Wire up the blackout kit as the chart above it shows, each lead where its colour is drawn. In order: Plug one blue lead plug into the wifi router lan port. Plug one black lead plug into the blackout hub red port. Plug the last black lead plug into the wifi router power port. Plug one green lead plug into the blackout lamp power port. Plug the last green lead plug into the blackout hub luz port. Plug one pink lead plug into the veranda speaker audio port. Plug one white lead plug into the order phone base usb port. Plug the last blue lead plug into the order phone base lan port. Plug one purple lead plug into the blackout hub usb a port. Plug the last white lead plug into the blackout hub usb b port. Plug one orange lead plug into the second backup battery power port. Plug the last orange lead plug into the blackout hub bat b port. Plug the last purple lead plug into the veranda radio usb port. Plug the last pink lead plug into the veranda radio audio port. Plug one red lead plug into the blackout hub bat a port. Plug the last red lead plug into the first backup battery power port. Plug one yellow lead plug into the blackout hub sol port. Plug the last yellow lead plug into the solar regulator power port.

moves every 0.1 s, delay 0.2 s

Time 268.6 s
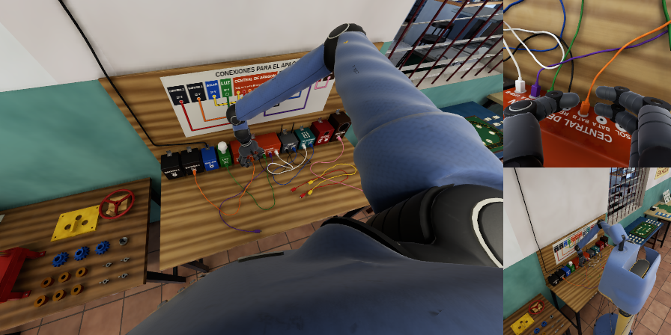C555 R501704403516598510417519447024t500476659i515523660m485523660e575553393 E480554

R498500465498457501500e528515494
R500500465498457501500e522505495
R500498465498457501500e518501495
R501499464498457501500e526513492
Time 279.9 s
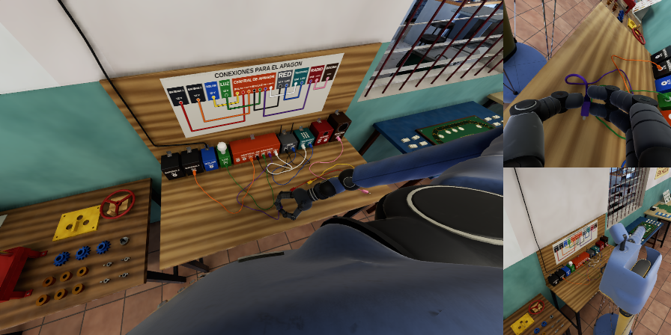C555 R534712334419558502468451581005t500484658i515509660m485513660e671575321 E480554

R513509497498511516500
R509506496499508512500
R504503497499505507500
R501501497500503503500
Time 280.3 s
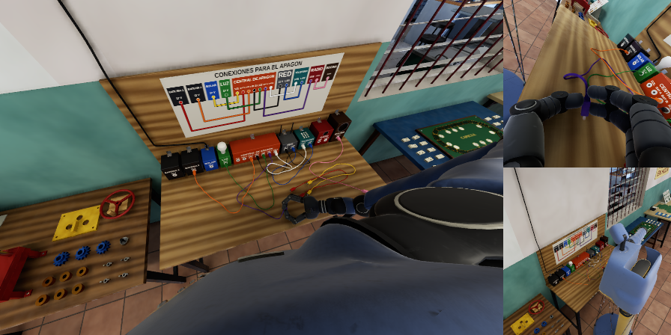C555 R540715334410541515492451587005t500484658i515509660m485513660e670582320 E480554

Rt500509495i500493496m500492496
Rt500508496i500494497m500493497
hold
hold
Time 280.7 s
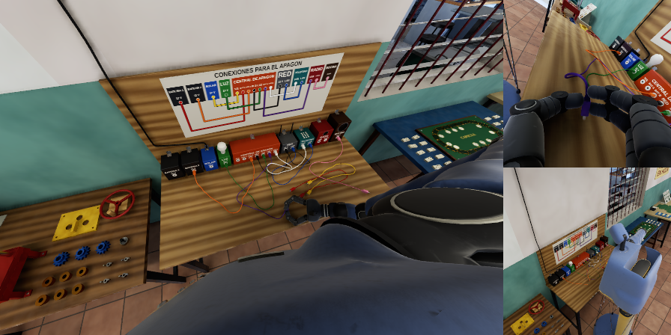C555 R541715334409537518497451587005t500484658i515509660m485513660e670584320 E480554

hold
R498499500
hold
hold
hold
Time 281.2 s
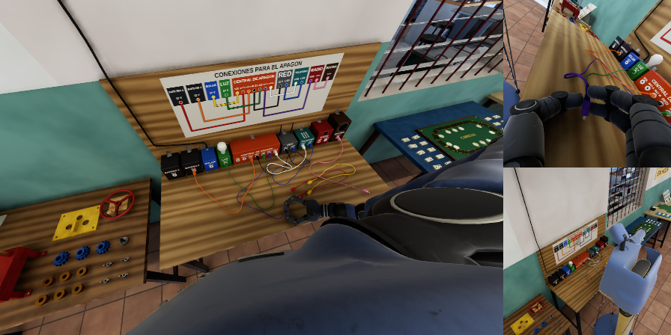C555 R540715334409537518497451587005t500484658i515509660m485513660e670584320 E480554

R500498499t500508496m500494497
R500497499t500503498i500500499m500498498
Rt500496500i500508500m500506500
R499497499t500493501i500511500m500509500
R499497499t500492500i500512500m500509500
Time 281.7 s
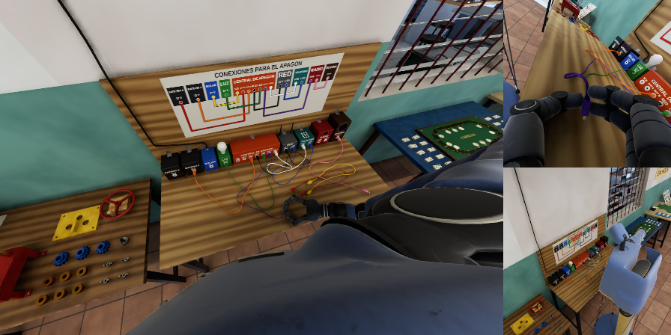C555 R540715334409537518497451587011t500481658i515514660m485516660e670584320 E480554

R499497499t500495500i500507500m500505500
R500497499t500498500
R500497499500499499500
R499496499501496495500t500501500
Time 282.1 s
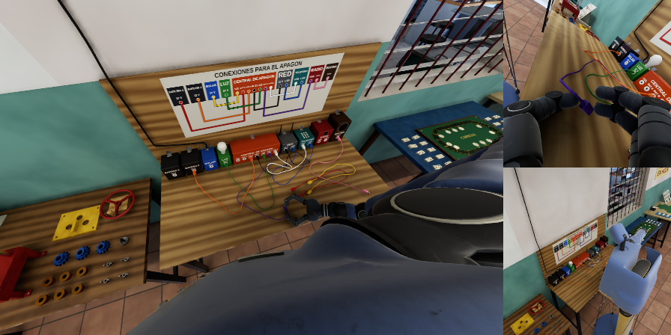C555 R540714334409537518497451587025t500475659i515522660m485523660e670583319 E480554

R499495499503493491500
R499494499504491486500
R499494499504489483500
R499493499504489482500
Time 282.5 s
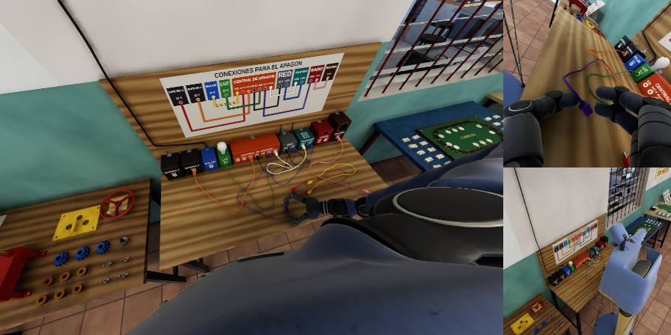C555 R540713334413548512484449584024t500476659i515523660m485523660e672577318 E480554

R499493499503489481500
R499493499503490480500
R498494499503490479500
R498496499503491479500
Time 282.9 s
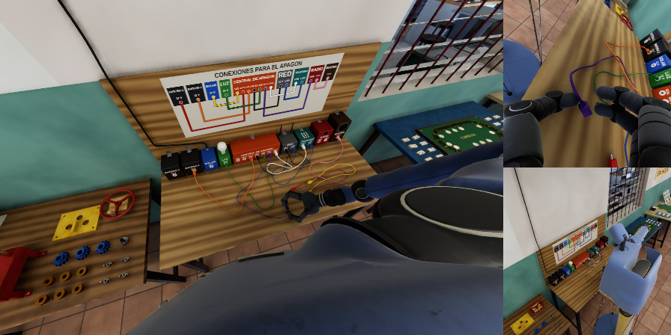C555 R540711334428569503458453577024t500476659i515523660m485523660e674570316 E480554

R498497499502492479500
R498499498502493478500e484506528
R497500498502493478500
R497500499502494478500
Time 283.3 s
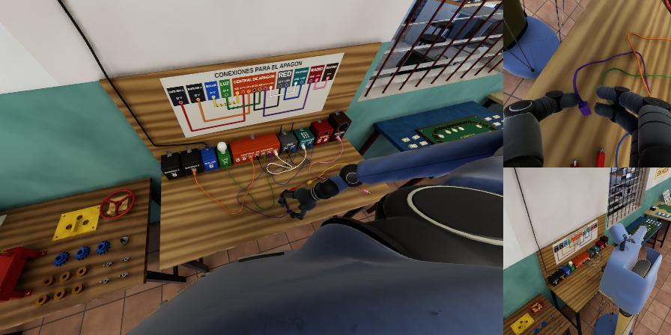C555 R541711334451587499437466570024t500476659i515523660m485523660e670572323 E480554

R497502498502496477500
R497502498503497477500
R497502498503497478500e448528554
R498502498502498480500
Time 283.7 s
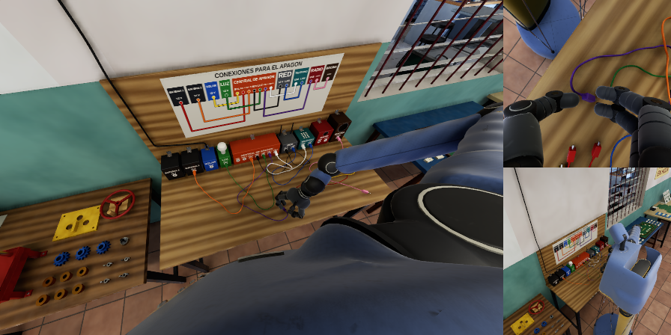C555 R541713333483599500424487564024t500476659i515523660m485523660e656579342 E480554

R498501498501499483500
R498500499501499489500
hold
hold
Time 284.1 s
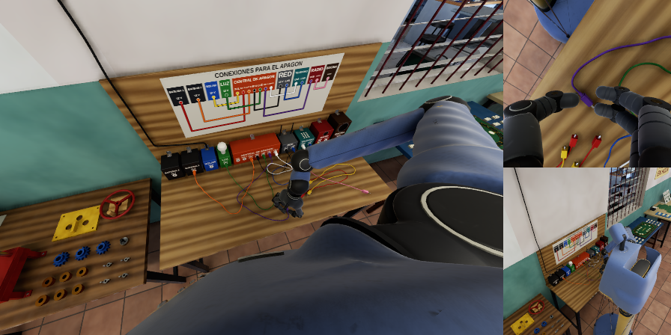C555 R542713333501600502421499562024t500476659i515523660m485523660e639587358 E480554

hold
hold
hold
R500495499500491500500
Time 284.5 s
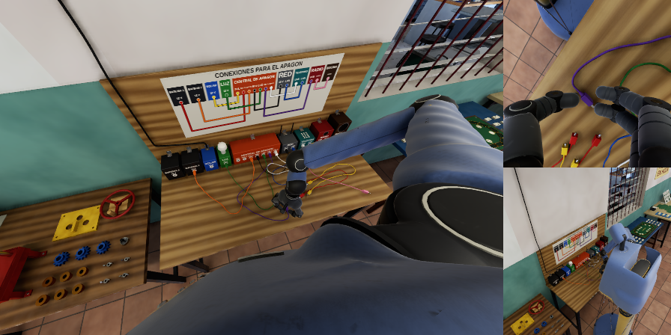C555 R541713333502600502421500562024t500476659i515523660m485523660e636587360 E480554

R502491500500481500500
R504486501499470501500
R505484502499462501500
R506491502500459500500
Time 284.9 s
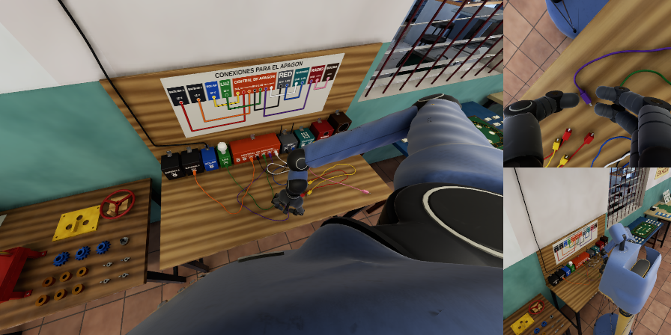C555 R542710334501600501408500539024t500476659i515523660m485523660e639585358 E480554

R505502502500460500500e510495492
R504515501501469500500e508500493
R502522501502480500500e506507493
R501516499502490500500
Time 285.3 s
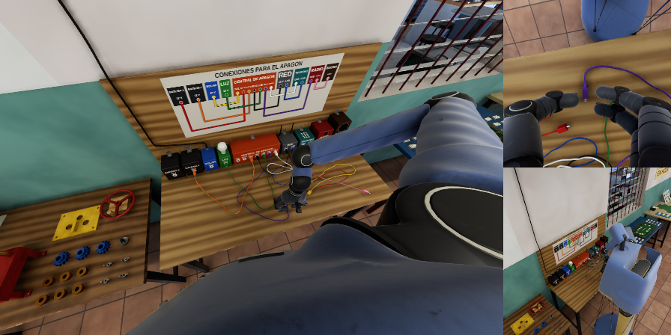C555 R545711335500600502401500485024t500476659i515523660m485523660e642583356 E480554

hold
hold
hold
hold
